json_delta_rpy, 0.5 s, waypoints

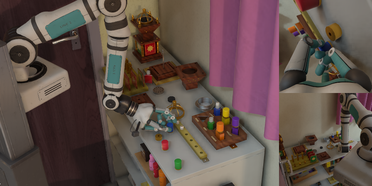R 423 -342 21, 50 -69 -53, 67 69 -26, 22, tips 0 -18 145, -22 7 87, -9 -14 111, -12 17 147, -39 -13 146. Base. Camera -594 -1286 1115, 57 61 -55, 69 -72 -8

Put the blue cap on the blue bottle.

{"arm": {"position": {"x": 4.3, "y": -3.1, "z": 23.6}, "rotation": {"roll": -0.2, "pitch": -0.4, "yaw": 1.5}, "grip": 0.12, "thumb": {"thumb_x": 0.0, "thumb_y": 3.3, "thumb_z": -0.8}, "index": {"index_x": 1.4, "index_y": -0.8, "index_z": 6.2}, "middle": {"middle_x": -2.1, "middle_y": -2.3, "middle_z": -6.6}, "ring": {"ring_x": 2.5, "ring_y": -4.4, "ring_z": -2.2}, "little": {"little_x": 0.1, "little_y": 0.0, "little_z": -0.1}}}
